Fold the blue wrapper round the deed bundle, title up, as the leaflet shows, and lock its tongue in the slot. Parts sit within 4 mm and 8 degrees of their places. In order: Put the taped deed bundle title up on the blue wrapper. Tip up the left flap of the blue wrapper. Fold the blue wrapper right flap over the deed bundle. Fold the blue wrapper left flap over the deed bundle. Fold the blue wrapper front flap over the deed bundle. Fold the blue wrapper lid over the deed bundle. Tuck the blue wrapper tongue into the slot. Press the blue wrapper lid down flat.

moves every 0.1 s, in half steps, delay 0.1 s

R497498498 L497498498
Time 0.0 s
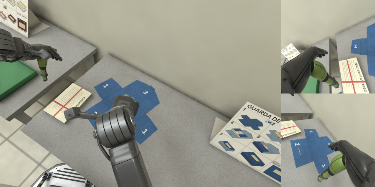C556 R495615300500600499516501599096t515488623i521606624m504606625r487607622l472604602e519592210 L421620353499600500485500401096t515512623i521394624m504394625r487393622l472396602e347601316

hold
R493498501502502505500
R486498501505504512500
R478498502504504521500e504510493
R470498504507506529500e505510491
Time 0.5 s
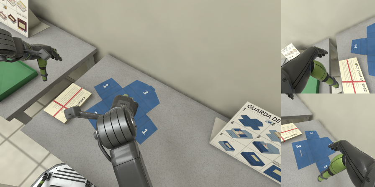C556 R492615301492600501518500598096t515488623i521606624m504606625r487607622l472604602e520594210 L421620353499600500485500401096t515512623i521394624m504394625r487393622l472396602e347601316

R464496507508510539500e507516492
R457492508508512548500e509522491
R452486508508514555500e511524492
R446478507505518565500e512526491
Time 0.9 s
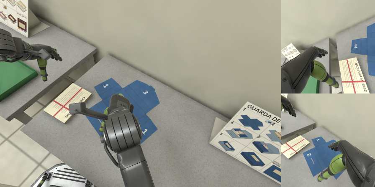C556 R484614303464593508525501597096t515488623i521606624m504606625r487607622l472604602e521596208 L421620353499600500485500401096t515512623i521394624m504394625r487393622l472396602e347602316

R443470507504518575500e514532492
R445460508502518583500e514536492
R449448509497520592500e515538494
R457438508490520600500e515540497
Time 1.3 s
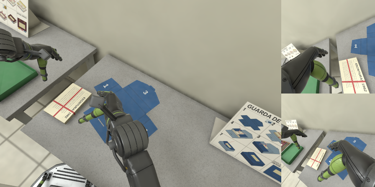C556 R469604306416550520534521592096t515488623i521606624m504606625r487607622l472604602e524604206 L421620353499600500485500401096t515512623i521394624m504394625r487393622l472396602e347601316

R468428508485518606500e516544500
R483424509479516612500e515546502
R498424512472512620500e515546506
R516428516466508623500e515546511
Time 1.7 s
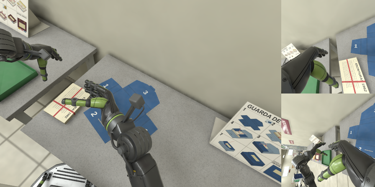C556 R465585309408475530512556582096t515488623i521606624m504606625r487607622l472604602e527613206 L421620353499600500485500401096t515512623i521394624m504394625r487393622l472396602e347601316

R532436520461504627500e514546512
R552444526457502631500e514548517
R568458533455500635500
R579478539456498636500
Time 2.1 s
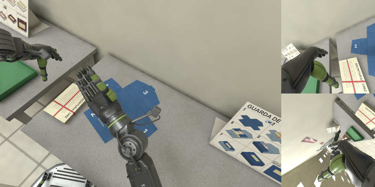C556 R479571315466421551451561562096t515488623i521606624m504606625r487607622l472604602e530623210 L421620353499600500485500401096t515512623i521394624m504394625r487393622l472396602e347601316

R580504545455496638500
R571530549453492634500
R554554551453490630500
R536574547451492626500
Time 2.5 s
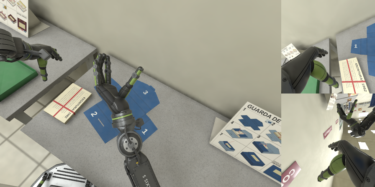C556 R498579327537447576412505547096t515488623i521606624m504606625r487607622l472604602e532630217 L421620353499600500485500401096t515512623i521394624m504394625r487393622l472396602e347601316

R517590544449494620500e504520541
R499598534449498611500e503510540 Le503498499
R485604523449504604500e503506540
R474604513448508597500e500502541 Le501500498
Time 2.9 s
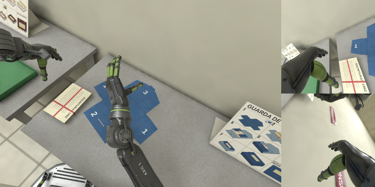C556 R500603335552521583432452555096t515488623i521606624m504606625r487607622l472604602e533633226 L421620353499600500485500401096t515512623i521394624m504394625r487393622l472396602e347601316

R469602506449512588500e500498541
R471590495448518576500e496494539 Le503498499
R475580488449520568500e496494537
R477570480450522557500e497492535 Le503500499
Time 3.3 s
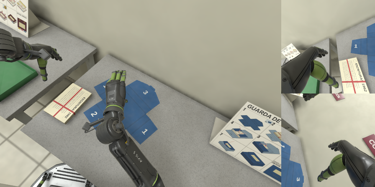C556 R494624334535570562468447578096t515488623i521606624m504606625r487607622l472604602e532633233 L421620353499600500485500401096t515512623i521394624m504394625r487393622l472396602e347601315

R476560473452524549500e495488529
R474548469455522539500e495486529
R475540468459520532500e493488528
R477532467464518523500e495492525
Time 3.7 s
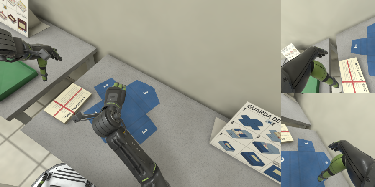C556 R489638327513595528498472596096t515488623i521606624m504606625r487607622l472604602e531631240 L421620353499600500485500401096t515512623i521394624m504394625r487393622l472396602e347601315

R481524469470516517500e496494520
R483516472473514515500e495490518
R488512477478512511500e495488513
R490506481485508506500e496494511
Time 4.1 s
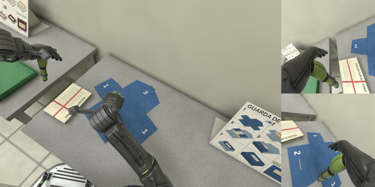C556 R484644319501600504513496599096t515488623i521606624m504606625r487607622l472604602e530628245 L421620353499600500485500401096t515512623i521394624m504394625r487393622l472396602e347601315

R493502487492504502500e499500506
R497500494495502502500e498496503
R497498498
hold
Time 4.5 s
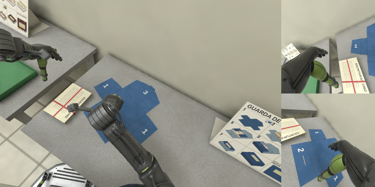C556 R484645318500600499516501599096t515488623i521606624m504606625r487607622l472604602e530627245 L421620353499600500485500401096t515512623i521394624m504394625r487393622l472396602e347601315

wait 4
R497496498
hold
hold
hold
B500496501
B501486502
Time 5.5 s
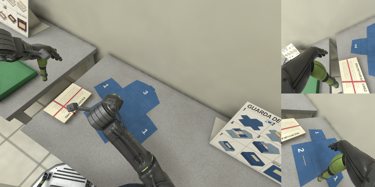C556 R483645318500600500516501599096t515488623i521606624m504606625r487607622l472604602e530627246 L421620353499600500485500401096t515512623i521394624m504394625r487393622l472396602e348601315

R502498497 B502473504
B502462506
B502454507
B503449507
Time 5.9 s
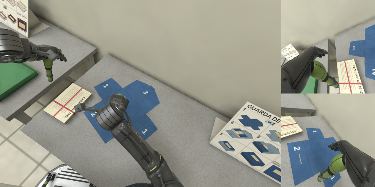C556 R495644318500600499514501599096t515488623i521606624m504606625r487607622l472604602e545627246 L431620352499600500486500401096t515512623i521394624m504394625r487393622l472396602e362601313

B503449507
B503454507
B502461506
B501472505
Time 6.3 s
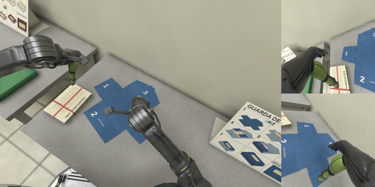C556 R515645318499600500512501599096t515488623i521606624m504606625r487607622l472604602e565627248 L451620350499600500488500401096t515512623i521394624m504394625r487393622l472396602e379601310

B501486502
hold
hold
hold
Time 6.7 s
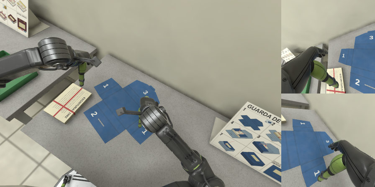C556 R519645318499600500512500599096t515488623i521606624m504606625r487607622l472604602e568627249 L455620350499600500489500401096t515512623i521394624m504394625r487393622l472396602e382601310

hold
hold
hold
hold
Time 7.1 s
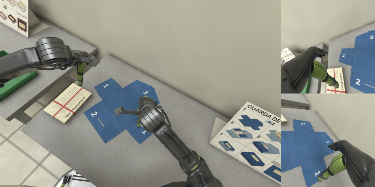C556 R519645318500600500512501599096t515488623i521606624m504606625r487607622l472604602e568627248 L455620350499600500489500401096t515512623i521394624m504394625r487393622l472396602e383601310

hold
hold
hold
Lm500502500
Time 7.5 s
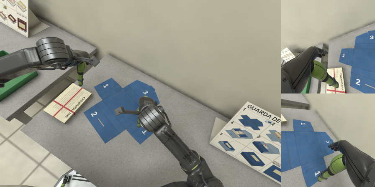C556 R519644318500600500512501599096t515488623i521606624m504606625r487607622l472604602e568627248 L454620350499600500489500401096t515512623i521394624m504394625r487393622l472396602e383601310

Li498500500m500519499r500511501l500502501
Li496500500m500544485r500542494l502524507
Li495500500m502555462r502563467l506554496
Lm502541456r503551448l507561468
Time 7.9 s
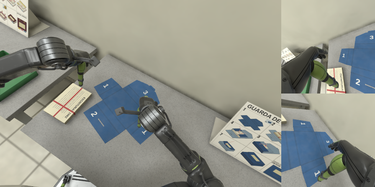C556 R519645318500600500512501599096t515488623i521606624m504606625r487607622l472604602e568627248 L455620350499600500489500401086t515512623i518395624m504428617r487422620l473411608e383601310

Li498500500m502518469l505539455
Ll501511465
Lm500501494l500499484
Lm500500495r500499495l500499494
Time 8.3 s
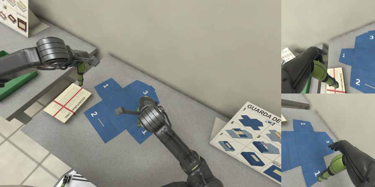C556 R519645318500600500512501599096t515488623i521606624m504606625r487607622l472604602e568627248 L455620350499600500489500401072t515512623i516395624m506457579r490460571l478462564e383601310

Rm500498500 Ll501500497
Ri498500500m500481499r500489501l500498501
Ri496500500m500456485r500458494l502476507 Lr500500499
Ri495500500m502445462r502437467l506446496
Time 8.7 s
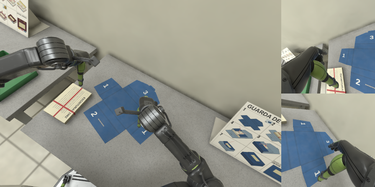C556 R519645318500600500512501599096t515488623i520606624m504594625r487600622l472602603e568627248 L455620350499600500489500401072t515512623i516395624m506456574r490459566l479461560e383601310

Rm502459456r503449448l507439468
Ri498500500m502482469l504462454
Rl502489463
Rm500499494l500500484
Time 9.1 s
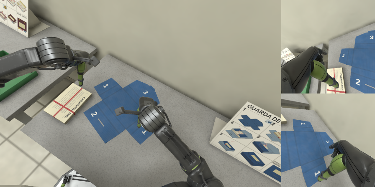C556 R519644318500600500512500599071t515488623i516605624m506544580r490540572l478538569e568627248 L455620350499600500489500401072t515512623i516395624m506456574r490460566l479461560e383601310

Rt500501500i499500500m500500495r500501495l501501495 Lt500499500i500501500
R460500505500506504500i500499500l500500498 L463512505500506496500t500496501i500504501r500500499l500500499
R404504515502516513500t500502501i500498501 L412532515500514488500t500492502i500507502m500500497r500500498l500500498
R367508525503520515500 L380548522498518483500t500494502
